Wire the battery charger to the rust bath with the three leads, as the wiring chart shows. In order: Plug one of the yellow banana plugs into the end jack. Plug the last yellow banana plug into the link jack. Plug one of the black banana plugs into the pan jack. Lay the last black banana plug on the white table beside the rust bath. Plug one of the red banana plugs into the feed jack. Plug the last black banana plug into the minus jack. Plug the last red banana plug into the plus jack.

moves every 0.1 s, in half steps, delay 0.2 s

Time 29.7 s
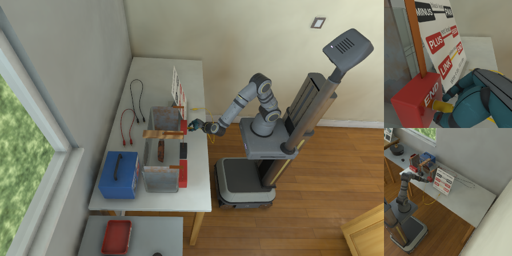C550 R515757461427568500501501600011t512523604i513557606m505536559e598672466

R536472524500498498500m500500502
R539478548500494498500t500499500m500500502
R532498580500492496500
R526516603500490496500
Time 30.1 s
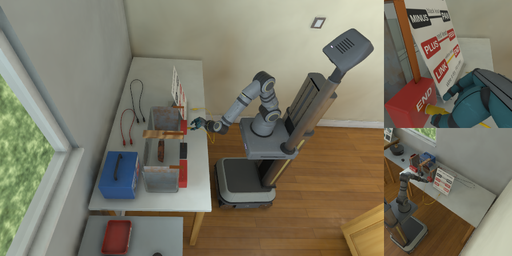C550 R520753464427568500500501600016t512519605i513559606m505536562e604669468

R522522621500490496500
R523522627501490494500
R523522629501492494500
R521526629501492494500
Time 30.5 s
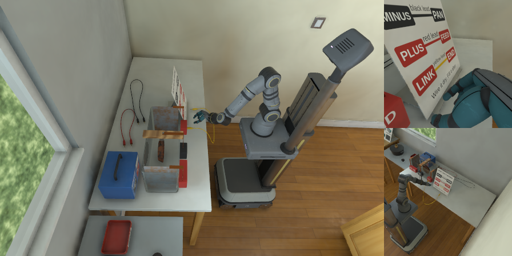C550 R524755481428570496494500600016t512519604i513559606m505536562e610666472

R521530627501492494500
R526532625503490494500
R537528616503488494500
R546520605503486494500
